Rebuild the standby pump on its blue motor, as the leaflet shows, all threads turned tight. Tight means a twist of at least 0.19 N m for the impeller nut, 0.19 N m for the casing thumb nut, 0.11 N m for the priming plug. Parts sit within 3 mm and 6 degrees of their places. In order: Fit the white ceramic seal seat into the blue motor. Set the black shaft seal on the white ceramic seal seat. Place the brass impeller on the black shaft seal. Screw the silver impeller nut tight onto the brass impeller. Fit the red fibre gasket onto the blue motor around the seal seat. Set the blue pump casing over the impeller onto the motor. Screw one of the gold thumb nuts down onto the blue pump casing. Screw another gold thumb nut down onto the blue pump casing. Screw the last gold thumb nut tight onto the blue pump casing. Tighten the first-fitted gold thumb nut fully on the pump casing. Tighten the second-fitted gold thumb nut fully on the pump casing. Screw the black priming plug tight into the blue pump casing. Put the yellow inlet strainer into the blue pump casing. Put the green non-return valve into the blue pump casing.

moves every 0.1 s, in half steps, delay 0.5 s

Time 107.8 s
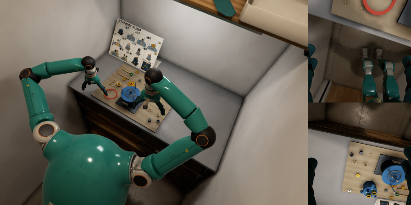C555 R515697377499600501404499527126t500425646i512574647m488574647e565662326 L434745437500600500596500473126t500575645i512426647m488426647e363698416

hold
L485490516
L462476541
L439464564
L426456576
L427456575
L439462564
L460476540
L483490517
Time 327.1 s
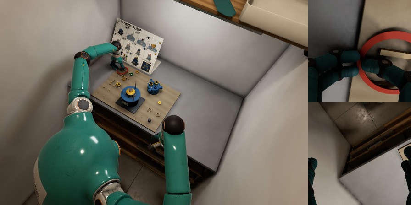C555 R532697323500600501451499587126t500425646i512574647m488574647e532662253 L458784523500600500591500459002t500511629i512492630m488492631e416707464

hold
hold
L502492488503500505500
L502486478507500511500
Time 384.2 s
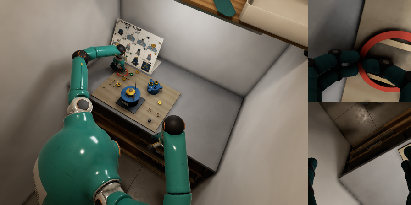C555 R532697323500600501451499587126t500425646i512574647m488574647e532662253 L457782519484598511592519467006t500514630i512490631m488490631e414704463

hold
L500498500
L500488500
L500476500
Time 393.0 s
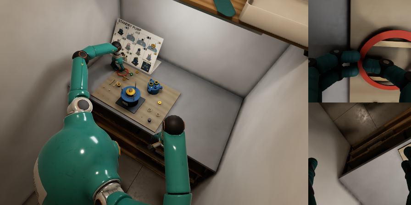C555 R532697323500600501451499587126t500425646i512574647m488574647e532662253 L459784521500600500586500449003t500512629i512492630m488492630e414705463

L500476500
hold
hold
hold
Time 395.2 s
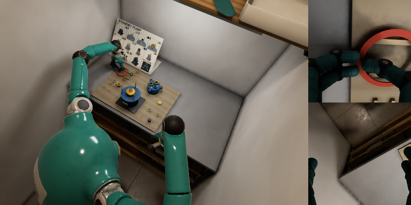C555 R532697323500600501451499587126t500425646i512574647m488574647e532662253 L458782521500600498586499449002t500511629i512492630m488492630e414705463

Lt500502500i500498500m500498500
Lt500503500i500497500m500497500
Lt500504500i500495500m500495500
Lt500508500i500490500m500490500
Lt500506500
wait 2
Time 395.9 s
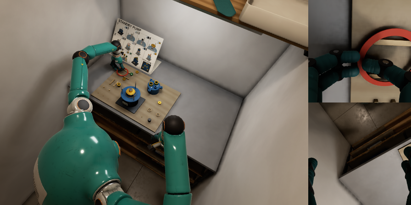C555 R532697323500600501451499587126t500425646i512574647m488574647e532662253 L458783521500600498586499449003t500512629i512492630m488492630e414705463

hold
hold
hold
L500496500
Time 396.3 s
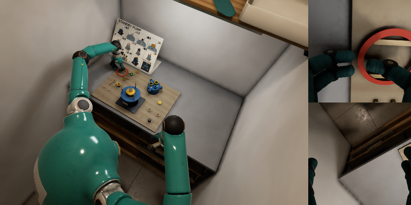C555 R532697323500600501451499587126t500425646i512574647m488574647e532662253 L458783521500600498586499449019t500519629i512483630m488483630e414705463

L500486500
L500476500
L500470500
L500476500
L500488500
hold
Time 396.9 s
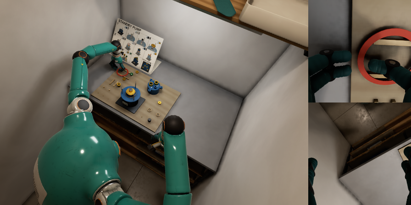C555 R532697323500600501451499587126t500425646i512574647m488574647e532662253 L458782521500600498586499449022t500520629i512481630m488482630e414705463

hold
hold
Lt500502503i500498503m500497503
Lt500513511i500486511m500486511
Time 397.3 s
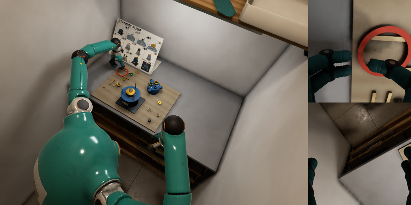C555 R532697323500600501451499587126t500425646i512574647m488574647e532662253 L458777521501600499586499449022t500520629i512481630m488482630e413704463

Lt500531517i500466517m500466517
Lt500547514i500457514m500458514
Li500463506m500463506
Lt500522500
Lt500511497i500487498m500486498
Lt500506498
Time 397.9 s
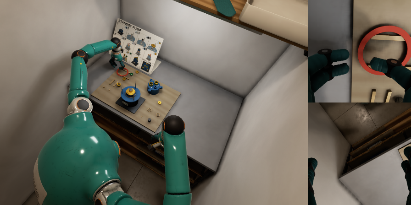C555 R532697323500600501451499587126t500425646i512574647m488574647e532662253 L458777521501600498586499449048t500533640i512468642m488468642e413704463

hold
L501498498501510498500t500495500i500504500m500505500
L511492493503548500500t500488500i500512500m500512500
L519484489503584500500t500488500
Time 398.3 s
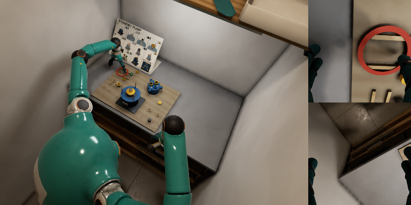C555 R532697323500600501451499587126t500425646i512574647m488574647e532662253 L458777521500600498586499449124t500571647i512430648m488430648e413704463

L523482488503602500500
L522482489503606500500t500499500i500499500m500500501
L521480486503606500500t500503500i500502500m500503500
L523480488503606500500t500500499i500503499
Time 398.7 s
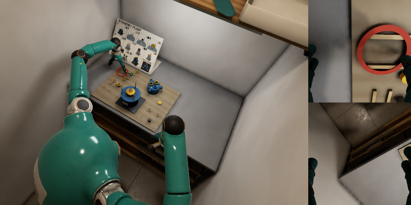C555 R532697323500600501451499587126t500425646i512574647m488574647e532662253 L459776520501600499578499437119t500569646i512432648m488432647e413703463

L523482488503606500500t500497499i500503499m500503499e507492501
L520484488502596501500t500497500i500499500m500499500
L512490494500556500500t500494501i500503501m500503500
L504498498500520500500t500500501i500502500m500501500
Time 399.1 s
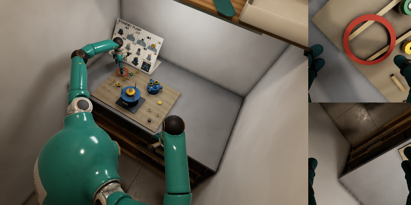C555 R532697323500600501451499587126t500425646i512574647m488574647e532662253 L464772517500600500512500401109t500563646i512437647m488437647e413703463

Lt500497500i500506500m500504500
Lt500502499i500499499m500499499
Lm500498500
Lt500505500i500494500m500495500
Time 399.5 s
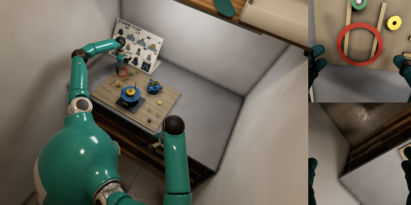C555 R532697323500600501451499587126t500425646i512574647m488574647e532662253 L468769515501600501450501413103t500560646i512440647m488440647e414702462

Lt500506501i500492501m500495501
Lt500510501i500488500m500489500
Lt500510500i500493501m500493501
Li500496500
Li500496500m500495500
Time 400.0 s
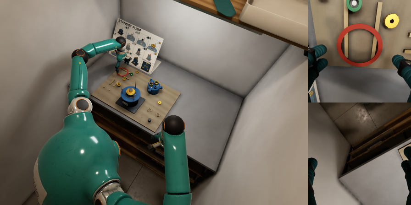C555 R532697323500600501451499587126t500425646i512574647m488574647e532662253 L468769515501600501449501414102t500560645i512442646m488441647e414702462

Lm500496499
Lt500502500
L500500500500496500500t500495500i500505500m500504500
L496500502500478500500t500488500i500512500m500512500
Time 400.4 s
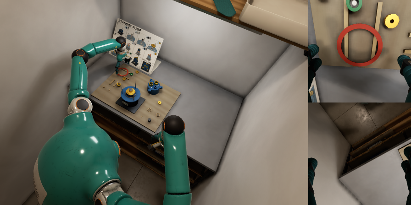C555 R532697323500600501451499587126t500425646i512574647m488574647e532662253 L468769515501600501449501414124t500572646i512430647m488430647e414702462

L491502505498462499500
L489504507498454499500t500491499i500510499m500510499
L489504507499452502500t500494499i500510499m500510499
L491502505499452502500t500495500i500511500m500511500
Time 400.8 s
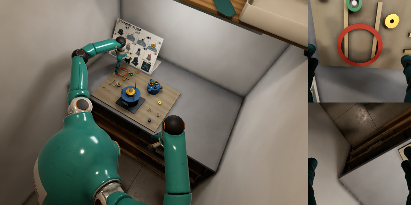C555 R532697323500600501451499587126t500425646i512574647m488574647e532662253 L468769515501600501449501414126t500574646i512426647m488427647e414702462

L491502505500454500500t500495500i500512500m500512500
L491502505500454500500t500493500i500513497m500512497
L491504505500454500500t500492500i500512494m500512494
L492504507498454499500t500492500i500513487m500513487
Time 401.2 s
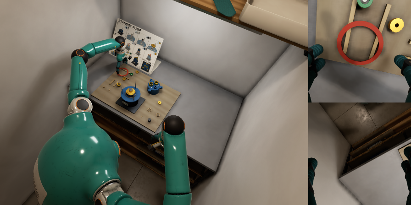C555 R532697323500600501451499587126t500425646i512574647m488574647e532662253 L466769516501600501475501403103t500561646i512441647m488441647e414702462

L491502508498454499500t500492499i500512487m500512487
L489502507499454502500t500491495i500511490m500511490
L491504505499454502500t500491491i500510495m500510495
L491504505500454500500t500490488i500509499m500509499
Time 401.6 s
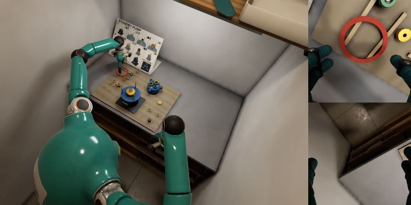C555 R532697323500600501451499587126t500425646i512574647m488574647e532662253 L464770517500600501510501401081t500554646i512456645m488455645e413702462

L491504505500454500500t500488488i500505500m500505500
L489502507500454500500t500490492i500505500m500505500
L489502507500454500500t500492496i500505500m500505500
L491502505500454500500t500494499
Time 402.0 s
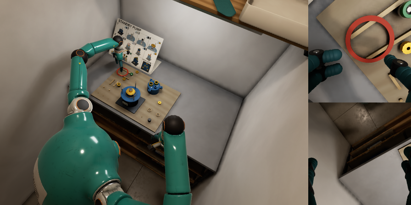C555 R532697323500600501451499587126t500425646i512574647m488574647e532662253 L462770519500600500543500410055t500543643i512471631m488471631e413703463

L492502504499458502500t500495500m500503500
L495502503499474502500t500493500
Lt500495500
Lt500495500
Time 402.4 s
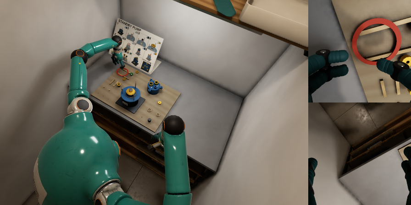C555 R532697323500600501451499587126t500425646i512574647m488574647e532662253 L460771520500600500572500430034t500530630i512478631m488478631e412703462

Lt500500499i500502499m500502499
L500504500t500501500i500501500m500501500
L500524500t500499500i500499500m500499500e503500500
L500542500i500499500m500499500e504506501
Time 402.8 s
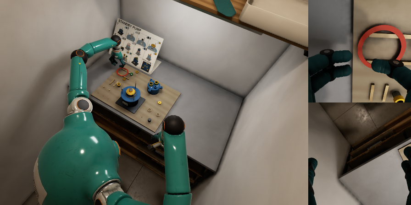C555 R532697323500600501451499587126t500425646i512574647m488574647e532662253 L458772521500600500586500450024t500522629i512482631m488482631e413703462

L500544500e506508502
L500542500
L503530500
L500522500
